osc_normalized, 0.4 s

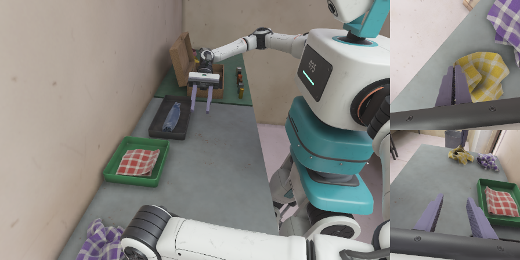R 457 -140 177, 0 86 -50, 100 0 0, 50. L 481 463 62, 0 0 -100, 78 -63 0, 3. Base. Camera 408 623 624, 7 -81 -58, -99 -12 4

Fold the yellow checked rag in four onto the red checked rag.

[0.000, 0.000, 0.000, 0.000, 0.000, 0.000, 0.22, -0.025, -0.093, 0.355, 0.002, -0.001, -0.401, 1.00, 0.000, 0.000, 0.000]
